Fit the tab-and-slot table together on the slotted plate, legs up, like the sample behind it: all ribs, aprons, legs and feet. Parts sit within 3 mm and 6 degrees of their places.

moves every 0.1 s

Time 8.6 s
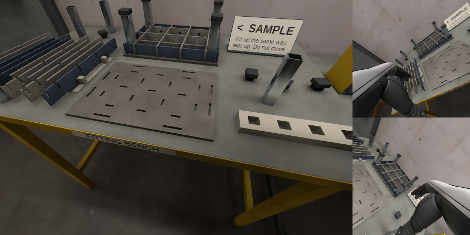C548 R541489324500600500493500600096t515488623i521606624m504606625e591492281 L435494283500600500507500400096t515512623i521394624m504394625e385494242 E497548

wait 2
R500501500 L500501500
Re502499500 Le499499499
hold
R500500500e503497499 L500500500e497496497
Re504496498 Le497496496
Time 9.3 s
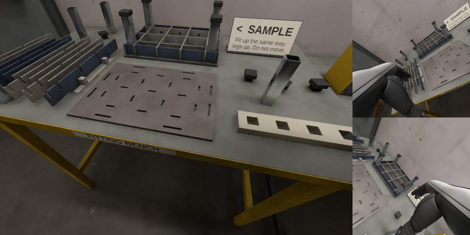C548 R541491325500600500493500600096t515488623i521606624m504606625e592493282 L435496283500600500507500400096t515512623i521394624m504394625e384495242 E497548

Re504495498 Le496495495
Re504496498 Le496495496
Re505494498 Le496494495
Re506494497 Le495493494
R500501501e506493497 Le495492493
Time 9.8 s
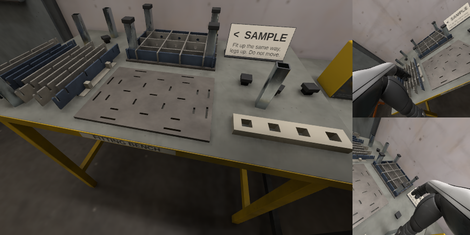C548 R541497328500600500493500600096t515488623i521606624m504606625e594496284 L435502287500600500507500400096t515512623i521394624m504394625e382497243 E497548

Re506493496 Le495492493
Re506492496 L500501501e495492493
Re506491495 Le495490492
Re507491495 Le495489491
Re507491495 Le495489491
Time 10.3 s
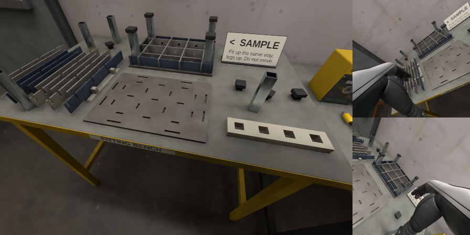C548 R541507334500600500493500600096t515488623i521606624m504606625e597502287 L435513293500600500507500400096t515512623i521394624m504394625e379503244 E497548

R500501500e506490494 Le495489491
Re506490495 Le496489492
Re506490495 Le496489492
Re505490495 Le496488492
Re505489494 Le496488492
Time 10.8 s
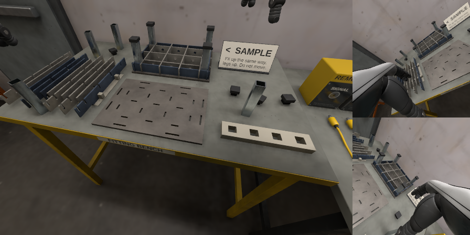C548 R540519339500600500493500600096t515488623i521606624m504606625e600508290 L434524298500600500507500400096t515512623i521394624m504394625e377508246 E497548

Re505489494 Le496488492
Re505489494 Le497488492
Re504490495 Le497489493
Re504490495 Le497489494
Re504489495 Le497487493
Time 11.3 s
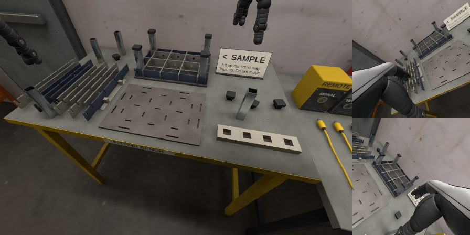C548 R540529344500600500493500600096t515488623i521606624m504606625e602513292 L434534303500600500507500400096t515512623i521394624m504394625e375512247 E497548

Re504488494 Le497486493
Re504487494 L500500499e497485493
R500500500e504487494 Le498485493
Re503488495 Le498485494
Re503487495 Le498485494
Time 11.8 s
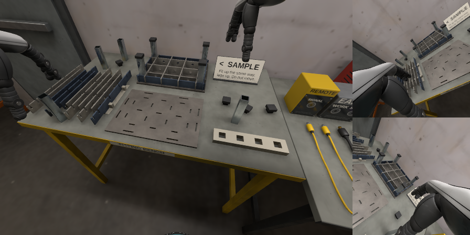C548 R540541349500600500493500600096t515488623i521606624m504606625e603519294 L433546308500600500507500400096t515512623i521394624m504394625e373517248 E497548

R500500500e503486494 Le498484494
Re503486494 Le499484495
Re503487495 Le499484495
Re502487495 L500500500e499485496
R500500500e502487496 L500499500e499485496
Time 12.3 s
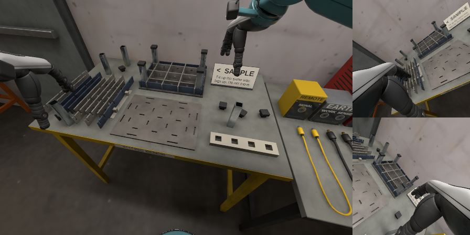C548 R539554354500600500493500600096t515488623i521606624m504606625e604524296 L433559312500600500507500400096t515512623i521394624m504394625e372521250 E497548

Re502487496 Le499485497
Re501488496 Le499486497
Re501490497 Le500488498
Re501491497 Le500489498
R500499500e501492498 L500499500e500490498
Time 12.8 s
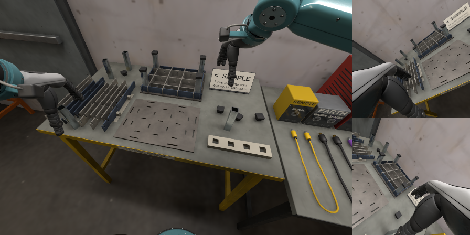C548 R539563357500600500493500600096t515488623i521606624m504606625e605528297 L433568315500600500507500400096t515512623i521394624m504394625e372524252 E497548

Re501492498 Le500491499
Re500494498 Le500492499
Re500494498 Le500493499
Re500495499 Le500495500
R500499500
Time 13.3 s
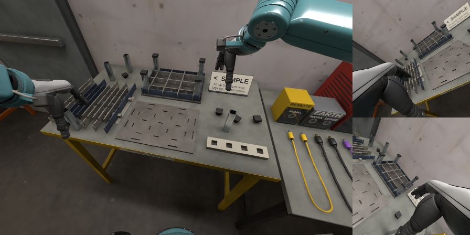C548 R539569358500600500493500600096t515488623i521606624m504606625e605530298 L433574317500600500507500400096t515512623i521394624m504394625e372525253 E497548

Re500497499 L500499500e500496499
Re500498499 Le500497499
hold
hold
hold
B500500499
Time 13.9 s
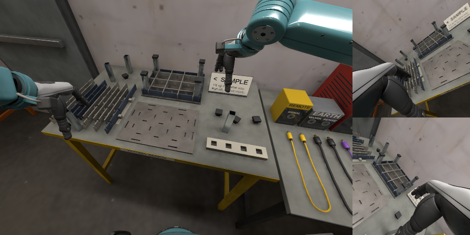C548 R539570358500600500493500600096t515488623i521606624m504606625e605530298 L433575317500600500507500400096t515512623i521394624m504394625e372525253 E497548

B498503496
B496507489
B494511482
B492515475
B489519469
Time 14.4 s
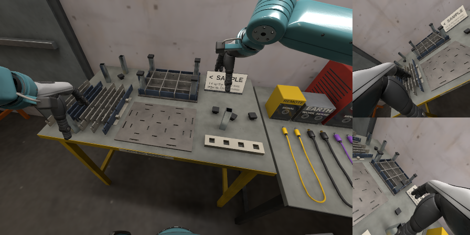C548 R539570358500600500493500600096t515488623i521606624m504606625e605530298 L433575317500600500507500400096t515512623i521394624m504394625e372525253 E497548

B487523462
B485526456
B484530451
B482533446
B481537440
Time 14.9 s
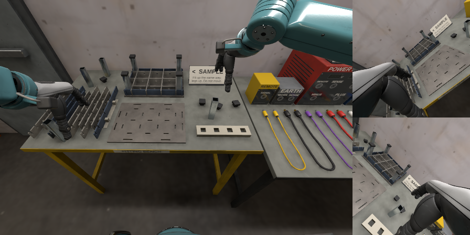C548 R539570358500600500493500600096t515488623i521606624m504606625e605530298 L433575317500600500507500400096t515512623i521394624m504394625e372525253 E497548

B480540435
B478542431
B477544428
B476546425
B476548422
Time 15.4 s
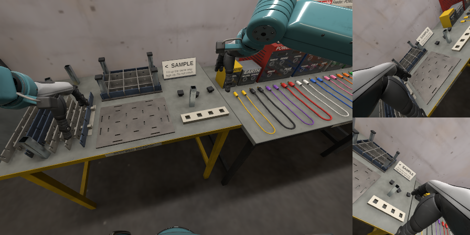C548 R539570358500600500493500600096t515488623i521606624m504606625e605530298 L433575317500600500507500400096t515512623i521394624m504394625e372525254 E497548

B475550419
B475551418
B475551417
B475551417
B474551417
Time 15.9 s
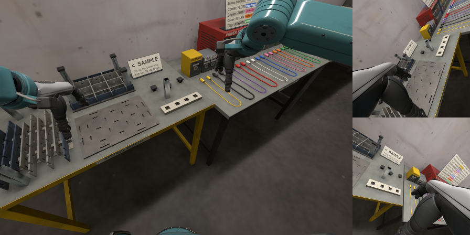C548 R539570358500600500493500600096t515488623i521606624m504606625e605530298 L433575317500600500507500400096t515512623i521394624m504394625e372525254 E497548

B474551417
B475551418
B475549421
B476547423
B477545426
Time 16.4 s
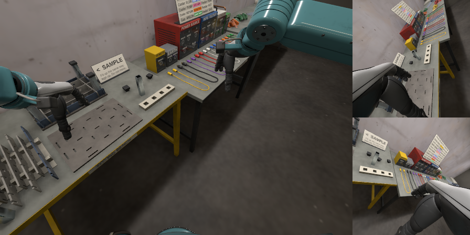C548 R539570358500600500493500600096t515488623i521606624m504606625e605530298 L433575317500600500507500400096t515512623i521394624m504394625e372525254 E497548

B478544429
B479541433
B480538437
B481535442
B483532448
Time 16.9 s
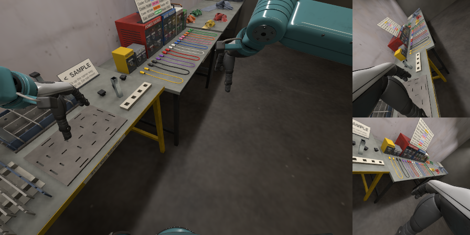C548 R539570358500600500493500600096t515488623i521606624m504606625e605530298 L433575317500600500507500400096t515512623i521394624m504394625e372525254 E497548

B485528453
B486525459
B488521465
B490517472
B493513478
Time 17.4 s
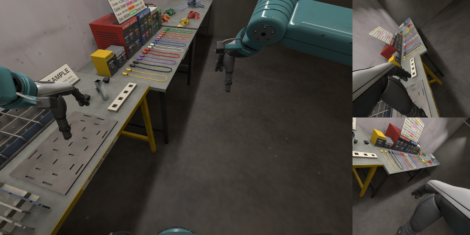C548 R539570358500600500493500600096t515488623i521606624m504606625e605530298 L433575317500600500507500400096t515512623i521394624m504394625e372525254 E497548

B495509485
B497505492
hold
hold
hold
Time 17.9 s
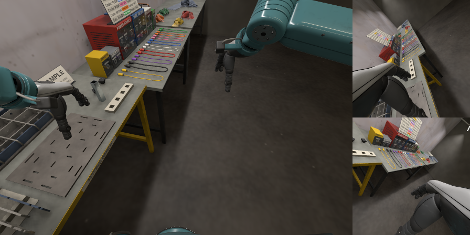C548 R539570358500600500493500600096t515488623i521606624m504606625e605530298 L433575317500600500507500400096t515512623i521394624m504394625e372525253 E497548

hold
hold
E501500
E514499
E539498
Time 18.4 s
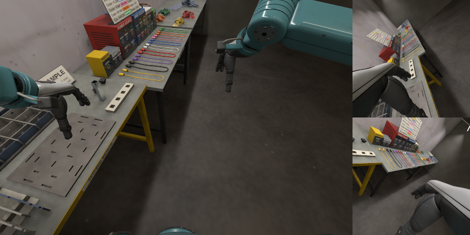C548 R539570358500600500493500600096t515488623i521606624m504606625e605530298 L433575317500600500507500400096t515512623i521394624m504394625e372525254 E497548

E572496
E603494
E628492
E644491
E648491
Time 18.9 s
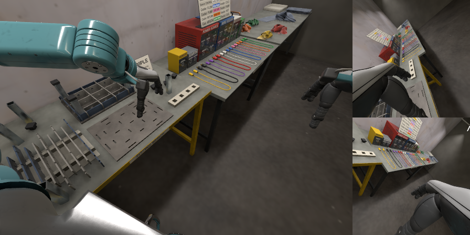C546 R601570319500600500547500588096t515488623i521606624m504606625e625531233 L489575340500600500453500412096t515512623i521394624m504394625e404526319 E529546

E639491
E620493
E590494
E555497
hold
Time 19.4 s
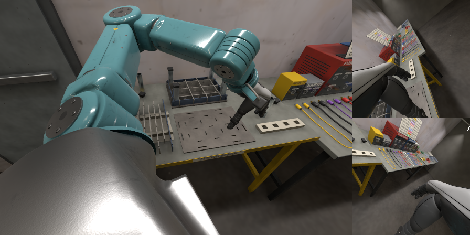C544 R633571246500600500589500545096t515488623i521606624m504606625e603531162 L554576328500600500411500455096t515512623i521394624m504394625e472527359 E564544

hold
hold
hold
hold
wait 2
Le501506501
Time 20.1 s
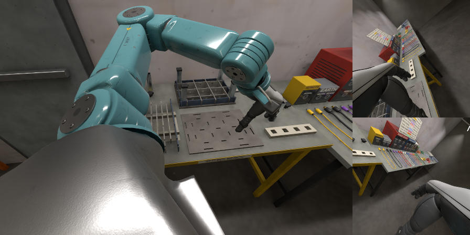C544 R634571241500600500591500542096t515488623i521606624m504606625e601531158 L558576326500600500409500458096t515512623i521394624m504394625e476527360 E566544

Le503515502
Le503519503
Le504518503
Re500501501 Le503518501
Le503518501
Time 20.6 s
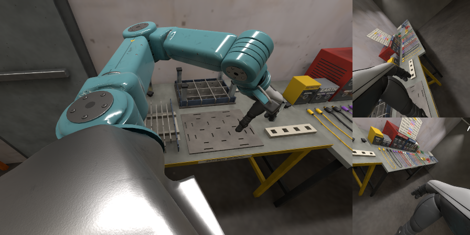C544 R634571241500600500591500542096t515488623i521606624m504606625e601531158 L557576326500600500409500458096t515512623i521394624m504394625e478535361 E566544

Le503518501
Le505520500
Le505522500
Le507522498
Le508522497
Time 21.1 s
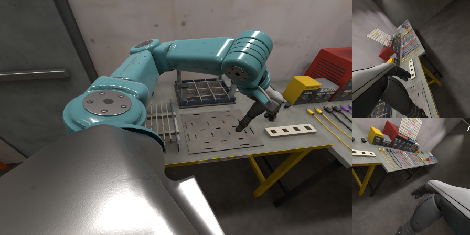C544 R634571241500600500591500542096t515488623i521606624m504606625e601532158 L558576326500600500409500458096t515512623i521394624m504394625e480546361 E566544

Le509524496
Le508526496
Le510528494
Le512530492
Le515532489
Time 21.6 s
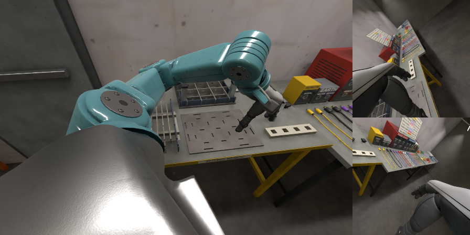C544 R634571241500600500591500542096t515488623i521606624m504606625e601532158 L557576326500600500409500458096t515512623i521394624m504394625e485560358 E566544

Le517533486
Le518534483
Le515526486
hold
hold
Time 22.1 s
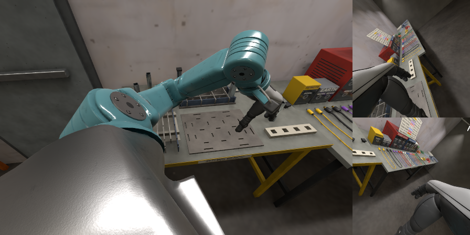C544 R634571241500600500591500542096t515488623i521606624m504606625e601532158 L557576326500600500409500458096t515512623i521394624m504394625e492573352 E566544

hold
hold
R500494498 L497499504t500496501i500504501m500504500
R500491495 L493500510500501500500t500490501i500510501m500510500e481494507
R498500482 L484506521500502499500t500489501i500512501m500512500
R496515470 L475513530500502499500t500487500i500512500m500512500
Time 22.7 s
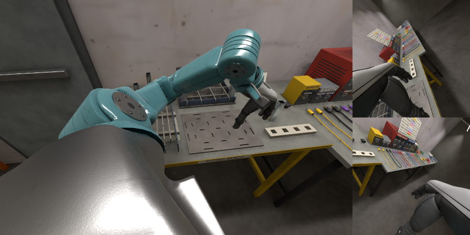C544 R634569238500600500591500542096t515488623i521606624m504606625e600531155 L554577330500600500409500459084t515503624i521404626m504403625e483571354 E566544

R496523464 L472516533500502499500t500488500i500511500m500512500
R497525465 L474514531501503498500t500488500i500511500m500512500e441499493
R497528464 L475515533501503498500t500487500i500511500m500512500e455519482
R496531461 L471518538501503499500t500488500i500511500m500512500e462532473
R496532458 L466520542501503499500t500490500i500512500m500512500
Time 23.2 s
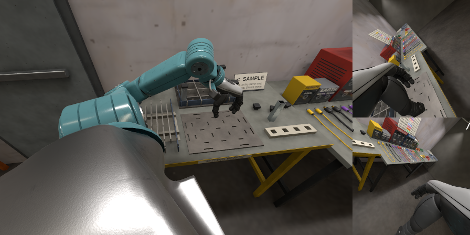C544 R632583219500600500591500542096t515488623i521606624m504606625e592538137 L540585347503600500407503464047t515484625i521422626m504422625e455576348 E566544

R496531459 L463521542501503499500t500491500i500513500m500512500
R496527465 L461522541501502499500t500491500i500513500m500512500
R498519477 L460522539501502500500t500490500i500506500m500508500
R499511487 L458522536501503500500t500491500i500506500m500506500
R500505494 L456522532501504499500t500496500
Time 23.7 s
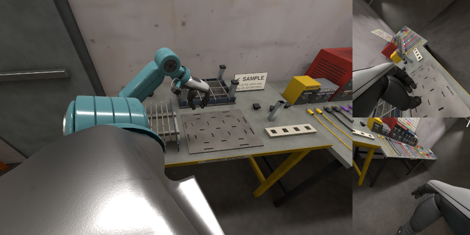C544 R631595204500600500591500542096t515488623i521606624m504606625e583542124 L520596368506600502405506469017t515470625i521437626m504437626e441588332 E566544

L454522528501503499500i500503499
R500500500 L451522524501503499500t500498500m500501500
L450522521501503499500
L449522517500504499500
L447522513500504499500
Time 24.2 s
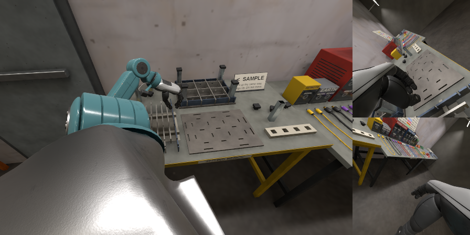C544 R631595203500600500591500542096t515488623i521606624m504606625e583542124 L494607380510600502404510476012t516467625i521440625m504439626e434591320 E566544

L446521510501503499500
L446520507501503499500
L446520506501503500500
L446520506500503500500
L445520505500503499500
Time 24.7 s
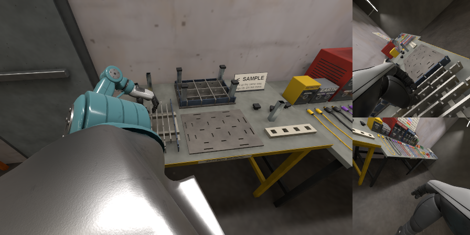C544 R631595203500600500591500542096t515488623i521606624m504606625e583542124 L466618383512599502403512481012t516467625i521440625m504439626e428590314 E566544

L448521505501503499500
L453523504501503500500
L464523503500503500500
L480520502
L493515501
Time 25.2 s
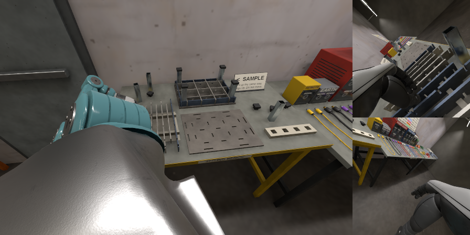C544 R631595203500600500591500542096t515488623i521606624m504606625e583542124 L445629385515599502402515486012t516467625i521440625m504439626e426587315 E566544

L499508501
hold
hold
L501503500
L500507499
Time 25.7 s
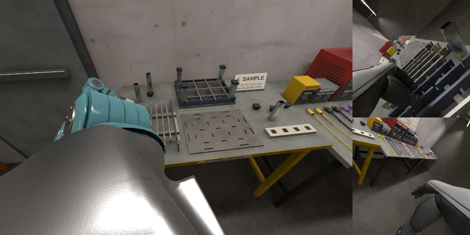C544 R631595203500600500591500542096t515488623i521606624m504606625e583542124 L445632385514599502402514486012t516467625i521440625m504439626e426587316 E566544

L500513499
L500517499
L500517500
L499514500
L500509500
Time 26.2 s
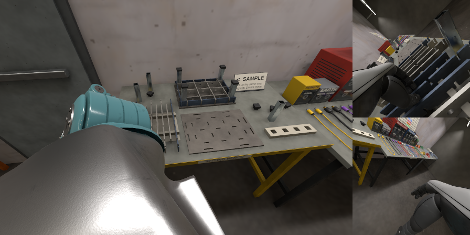C544 R631595203500600500591500542096t515488623i521606624m504606625e583542124 L444639385514599502402515486011t516467625i521440625m504440625e428589316 E566544

L500505500501500501500
hold
Lt500497500i500501501m500502501
Lt500494500i500503501m500504501
Li500504500m500504500
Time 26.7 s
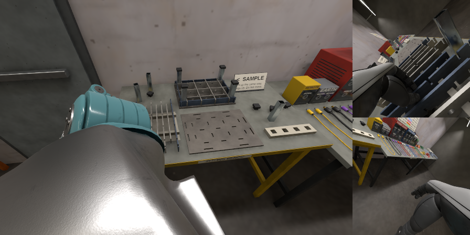C544 R631595203500600500591500542096t515488623i521606624m504606625e583542124 L445639385514599504402515486006t516464625i521442626m504443626e428589316 E566544

Lt499494500i500507500m500505500
Lt500499500i500506500m500505500
Lt500497499i500504500m499500500
Lt501488496i499505497m500502498
Lt502479492i499509495m500504497
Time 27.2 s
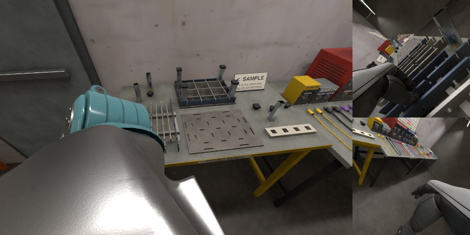C544 R631595203500600500591500542096t515488623i521606624m504606625e583542124 L444640385513599503402514486001t515462625i521446626m504446625e428589316 E566544

Lt503474489i499513493m501506496
Lt503476490
L501497500i499514494m500507497
L501493500m500507497
L501484500
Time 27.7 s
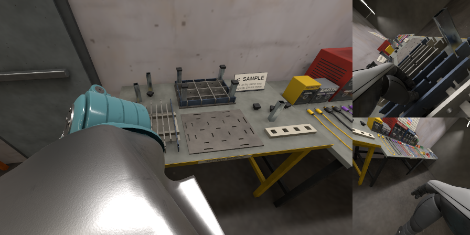C544 R631595203500600500591500542096t515488623i521606624m504606625e583542124 L444639384513599502402513486000t515460624i521446625m504445625e428589315 E566544

L501475500
L500466500
L500457500
L500451500
L500450500
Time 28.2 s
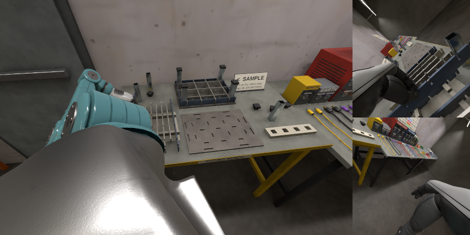C544 R631595203500600500591500542096t515488623i521606624m504606625e583542124 L444619384513599503402513486000t515460624i521445625m504445626e424585315 E566544

L500452500
L500452500
L502454499499499499500t503478491m500508496e488480504
L507458499499497499500e488480502
L520472498500493500500
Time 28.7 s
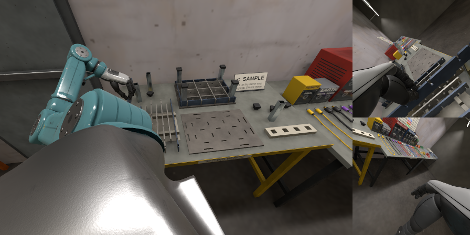C544 R631595203500600500591500542096t515488623i521606624m504606625e583542124 L447597384513599503402514483000t515460624i521445625m503445625e419576317 E566544

L538492498500487500500
L550507496500482500500
L554511496500480499500
L554511496500480499500
L554511496500480499500
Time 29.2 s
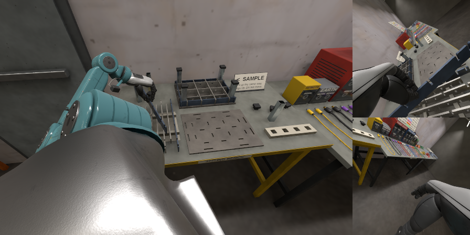C544 R631595203500600500591500542096t515488623i521606624m504606625e583542124 L469600383511599506411513456000t515460624i521445625m503445625e422585311 E566544

L554511495501480499500
L554511494501480499500m501509495
L553511492501480499500
L553511490500480500500e524519509
L552511488500480500500e531521511
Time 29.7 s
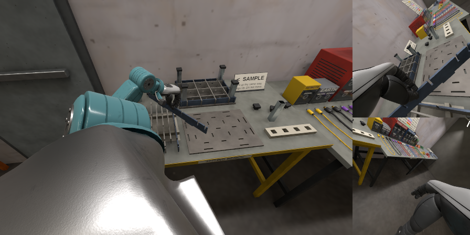C544 R631595203500600500591500542096t515488623i521606624m504606625e583542124 L500608380508599510435512425000t515460624i521445625m504445625e430593313 E566544

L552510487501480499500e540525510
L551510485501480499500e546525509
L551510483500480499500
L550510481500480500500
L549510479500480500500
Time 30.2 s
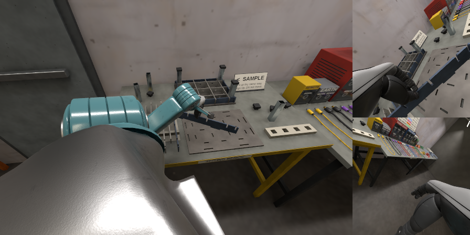C544 R631595203500600500591500542096t515488623i521606624m504606625e583542124 L526614372504599513466513407000t515460624i521446625m504445625e454604318 E566544

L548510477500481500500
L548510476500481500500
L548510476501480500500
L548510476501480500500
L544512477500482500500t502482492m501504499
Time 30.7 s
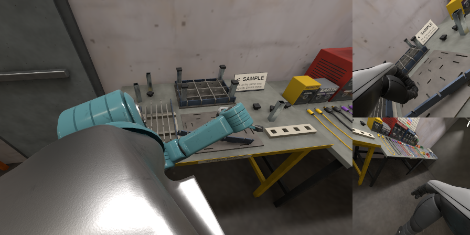C544 R631595203500600500591500542096t515488623i521606624m504606625e583542124 L551620360499599514501514401000t515455623i521448625m504450622e486610314 E566544

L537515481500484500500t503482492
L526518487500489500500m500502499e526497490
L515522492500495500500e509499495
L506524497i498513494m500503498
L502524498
